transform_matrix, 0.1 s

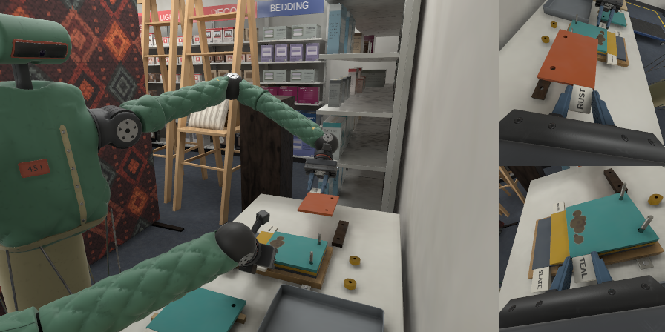R 682 279 49, -22 73 -64, 96 28 -1, 35. L 626 658 109, 22 -74 -63, -96 -29 0, 35. Camera 1125 -296 530, -61 73 -30, 77 64 -1
right matrix: -0.176 0.960 -0.217 0.682 0.620 0.279 0.733 0.279 0.764 -0.006 -0.645 0.049; gripper: 0.035
left matrix: 0.181 -0.958 0.221 0.626 -0.608 -0.286 -0.741 0.658 0.773 0.000 -0.634 0.109; gripper: 0.035

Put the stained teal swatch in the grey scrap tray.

right matrix: -0.176 0.960 -0.217 0.683 0.620 0.279 0.733 0.278 0.765 -0.005 -0.645 0.055; gripper: 0.025
left matrix: 0.179 -0.959 0.221 0.627 -0.606 -0.285 -0.742 0.658 0.775 -0.001 -0.632 0.109; gripper: 0.025
